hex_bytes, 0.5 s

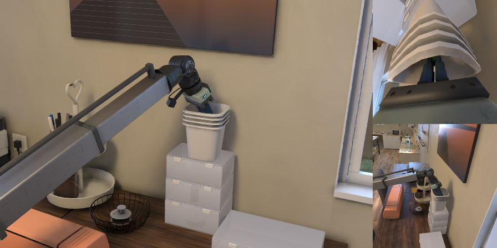R 87 456 1429, 44 85 30, -57 0 82, 10. Camera 1628, 1 32 95, 100 -3 0

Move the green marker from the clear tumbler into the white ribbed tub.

800800800800800800932
